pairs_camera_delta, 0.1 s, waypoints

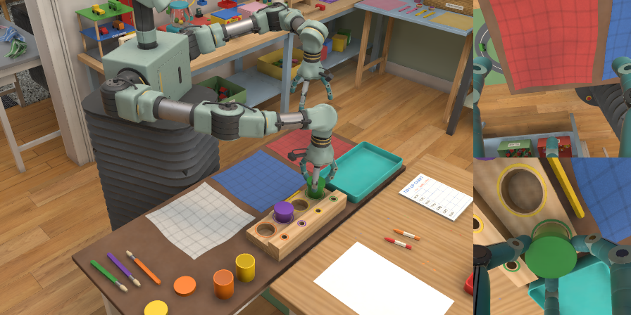R 253 77 1470, 1 81 58, 26 -57 78, 52, tips 0 -35 146, 29 16 146, -29 16 146. L 259 -216 1670, 1 81 59, -39 54 -74, 142, tips 0 82 147, 71 -41 147, -71 -41 147. Base. Camera 1009, -1 -81 -59

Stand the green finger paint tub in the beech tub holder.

R: position x=+0 y=+5 z=+4 grip=-15 thumb thumb_x=+0 thumb_y=+30 thumb_z=-13 index index_x=-30 index_y=-21 index_z=-17 middle middle_x=+31 middle_y=-23 middle_z=-19 | L: position x=+0 y=+0 z=+0 rotation rx=+0.0 ry=+0.0 rz=+0.0 | base forward=+0 left=-1 turn_left=+0.0
